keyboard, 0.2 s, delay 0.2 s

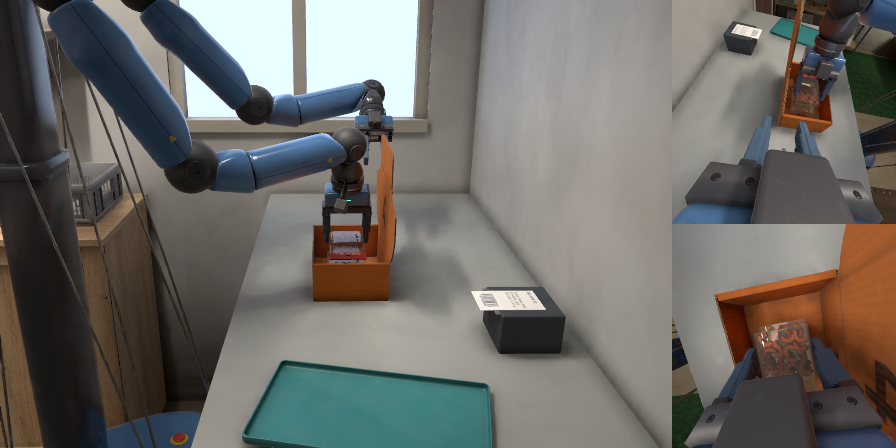R 24 477 1274, -1 97 25, 100 0 3, 75. L 98 346 1463, 2 59 -81, -100 0 -2, 36. Base. Camera 568, 0 33 94, 100 0 0

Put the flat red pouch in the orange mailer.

R> f6 w1 z16
